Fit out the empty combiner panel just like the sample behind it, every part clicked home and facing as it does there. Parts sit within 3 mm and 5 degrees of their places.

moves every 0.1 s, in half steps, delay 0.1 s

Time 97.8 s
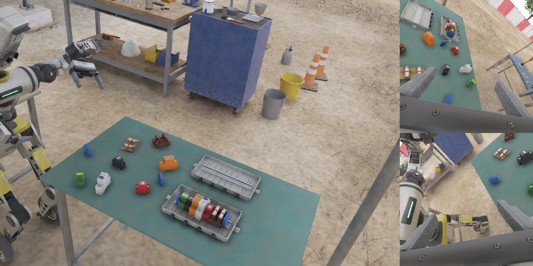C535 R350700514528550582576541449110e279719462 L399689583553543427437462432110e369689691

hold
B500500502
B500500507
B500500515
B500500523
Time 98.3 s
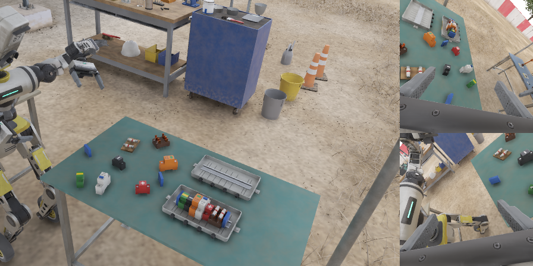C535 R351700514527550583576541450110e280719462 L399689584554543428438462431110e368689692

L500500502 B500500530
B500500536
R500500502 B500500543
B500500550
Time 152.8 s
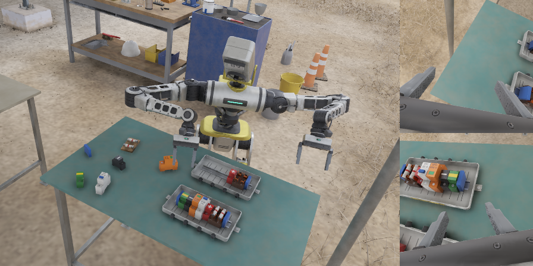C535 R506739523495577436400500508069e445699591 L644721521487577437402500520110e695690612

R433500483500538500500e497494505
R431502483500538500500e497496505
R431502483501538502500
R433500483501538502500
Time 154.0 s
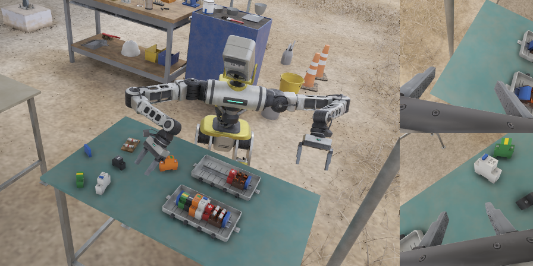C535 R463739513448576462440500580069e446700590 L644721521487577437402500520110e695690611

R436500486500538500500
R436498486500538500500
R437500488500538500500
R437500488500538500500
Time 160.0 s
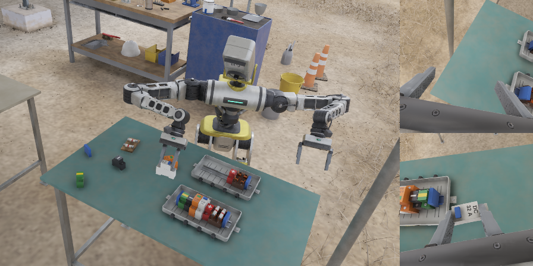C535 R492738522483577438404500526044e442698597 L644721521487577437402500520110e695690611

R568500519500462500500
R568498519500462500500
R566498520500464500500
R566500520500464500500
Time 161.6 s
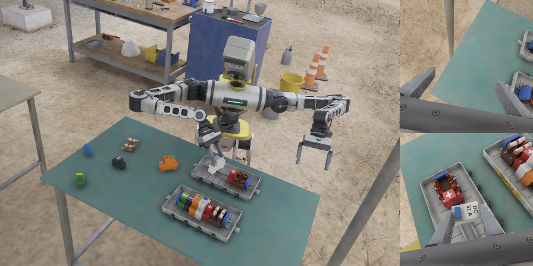C535 R549739540548577457434499425044e452699580 L644721521487577437402500520110e695690611

R540526501501468497500
R531524498499474498500e515506482
R516514497498486501500e509500490
hold
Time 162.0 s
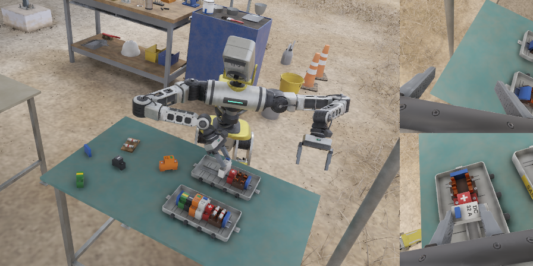C535 R558744540557577471454500411044e457701575 L644721521487577437402500520110e695690611

R500500500500500500500
hold
R500500500
R506508498
R511516496
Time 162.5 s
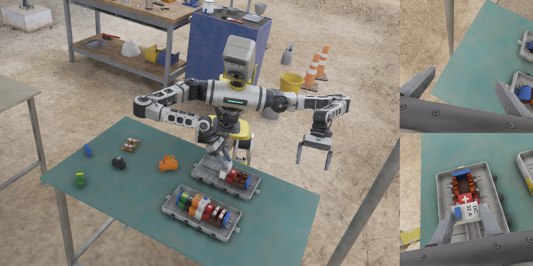C535 R559744540557577471456500410044e458701574 L644721521487577437402500520110e695690611

R509520497
R502520499
R498518501
R498518501
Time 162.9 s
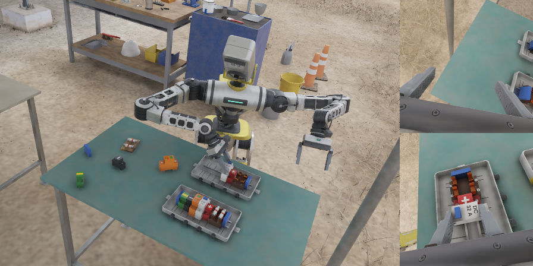C535 R560749539558577471456500410044e459704573 L644721521487577437402500520110e695690611

R500520500
R498526501503500501500
R498536501
R498544501506502504500
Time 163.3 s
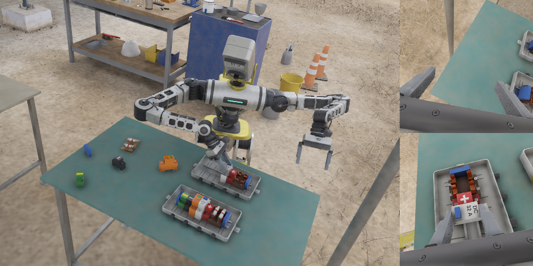C535 R560750539558576471456499410044e459705574 L644721521487577437402500520110e695690611

R500544500
hold
hold
R499528503504502505500
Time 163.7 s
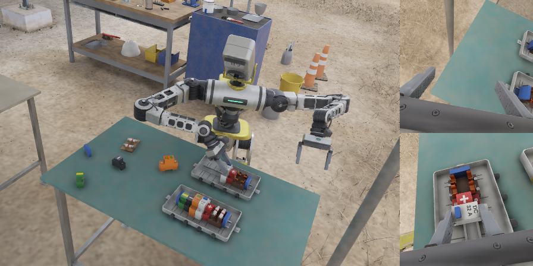C535 R560750539559575470456499410044e458705574 L644721521487577437402500520110e695691611

R501514502
R501504502
R501496502503500503500
R501494502
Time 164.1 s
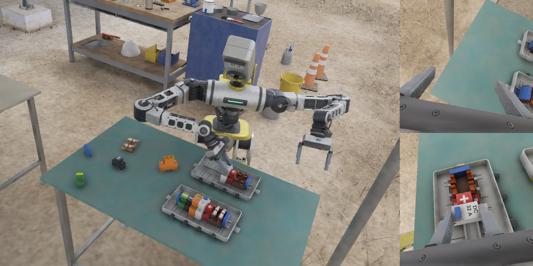C535 R560750539559576471456500410044e458706574 L644721521487577437402500520110e695691611

hold
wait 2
R501494502503500501511
hold
hold
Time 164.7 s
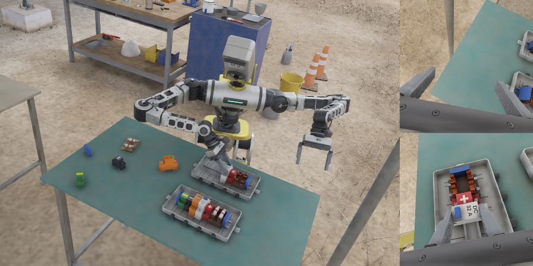C535 R561749539559575471456500410056e459705574 L644721521487577437402500520110e695690611

R497504499
hold
hold
hold
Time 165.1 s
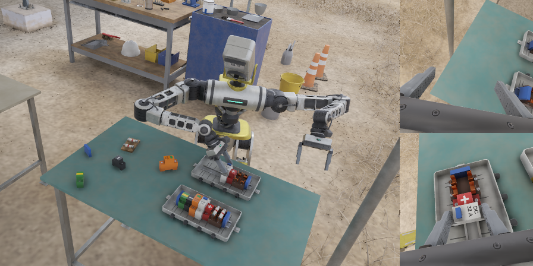C535 R560749539558576472456500410055e459705573 L644721521487577437402500520110e695690611

R491490505
R482478508e487478513
R473464513e478472522
R470456517
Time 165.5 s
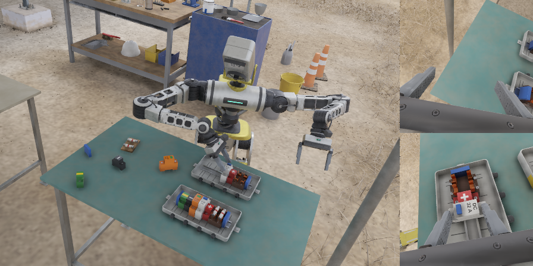C535 R558746541558576472456500410055e457703575 L644721521487577437402500520110e695690612

R471456514
R479466511
R489480506
hold
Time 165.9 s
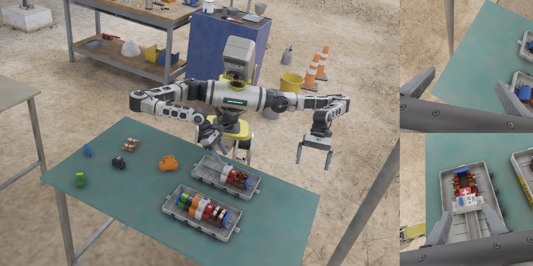C535 R552738543558576472456500410055e452698581 L644721521487577437402500520110e695690611

hold
R500500500
B500500499
B500500489
B500500473
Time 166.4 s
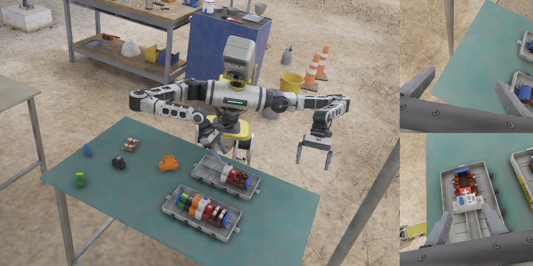C535 R552737544558576472455500410055e452698581 L643721521487577437402500520110e695690611

L497500499 B500500455
R497500499500502500500 B500500443
L497500499 B500500438
R498500501 B500500442
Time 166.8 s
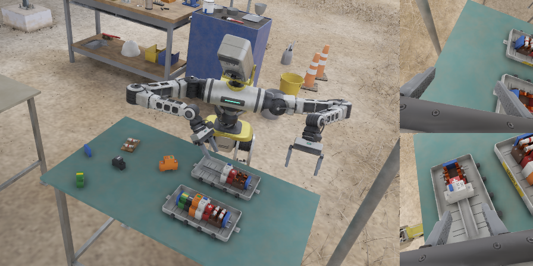C535 R539737546553576463443500418055e446698595 L626721511478577440406500534110e691689597

B500500453
B500500470
R502500499 L503500501
R503500498
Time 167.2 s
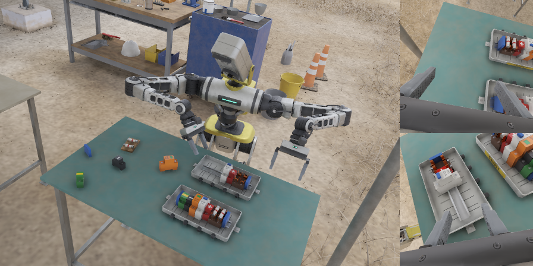C535 R528737551548576457433500426055e441698613 L611721505471577443411500545110e684689579

L503500501
hold
hold
R477502501501508502514
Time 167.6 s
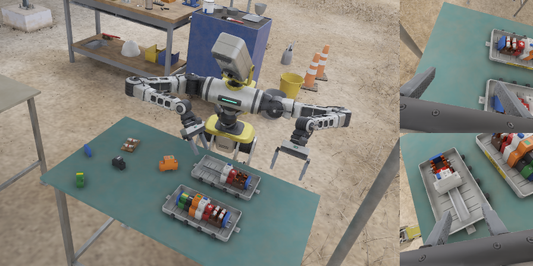C535 R529737550548576457433500425055e442698612 L612721505471577443410500545110e684690579

R450502500502516503500
R421502500504524502500
R402504500505530504500
R393508501506534506500
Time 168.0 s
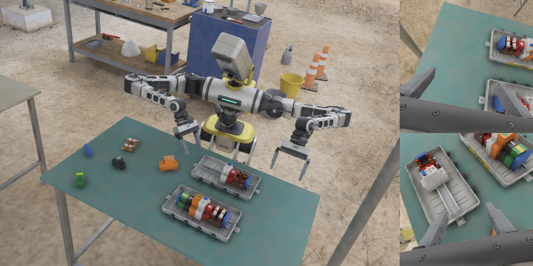C535 R517738550541578453424501435069e439698620 L612721505471577443410500545110e684690579

R396508502506536506500
R412512498505538504500
R430516496504536502500
R456518495504530502500
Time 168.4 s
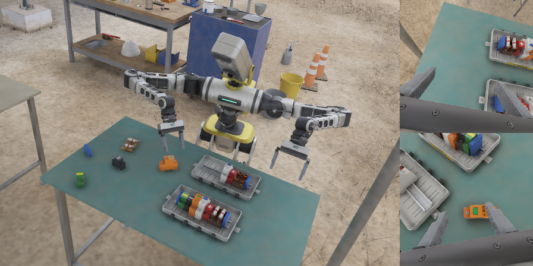C535 R496740550525581447410500457069e436699633 L612721505471577443410500545110e684690579

R478518495503524501500
Re503496493
R499504498500504500500
hold
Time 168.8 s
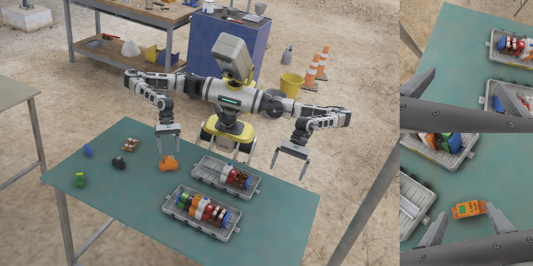C535 R492743549518582445405501470069e436700635 L612721505471577443410500545110e684690579

hold
R501522494
R502540489500498500490
R503544486
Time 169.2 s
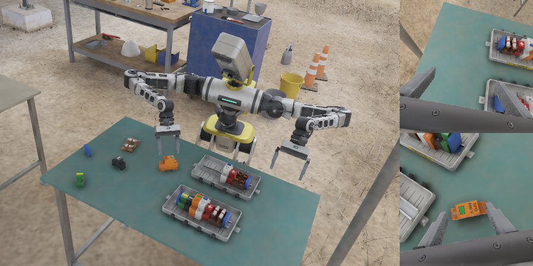C535 R492746549518582445405501470069e436700634 L612721505471577443410500545110e684690579

R502534489
R501520494
R502506499
hold
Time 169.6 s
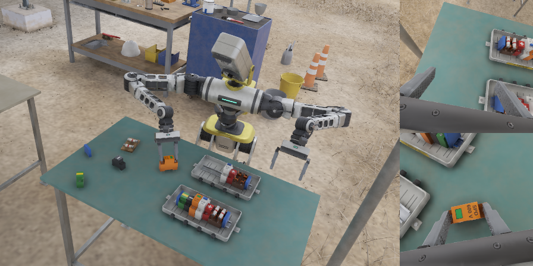C535 R492752547518582446405501470059e436702632 L612721505471577443410500545110e684690579

hold
R500500500500500500460
R500500500500500500460
R500500500500500500460
R500500500500500500490
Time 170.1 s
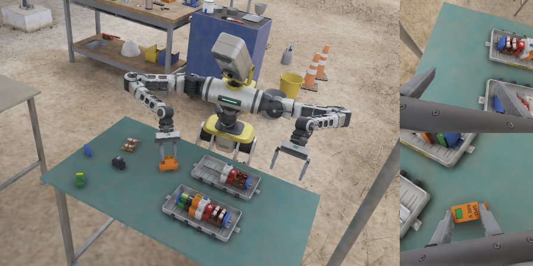C535 R492752547518582445405501470044e436702632 L612721505471577443410500545110e684690579

R500500500500500500490
R500500500500500500490
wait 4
R500480500500498500500
R502460499500492500500
R509444499500482500500
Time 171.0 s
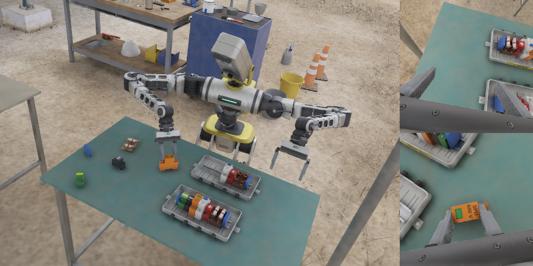C535 R493748547519582446406501467044e436701632 L612721505471577443410500545110e684690579

R522442500500472500500
R555454500500466500500e505480471
R584474497500466500500e512484442
R605490495500470500500e519488423
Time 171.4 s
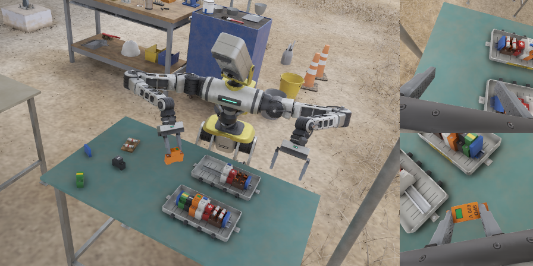C535 R501739547529582451414501450044e437698629 L612721505471577443410500545110e684690579

R609496495500472500500e524488417
R610498496500472500500
R610498496499474498500
R610500496499474498500
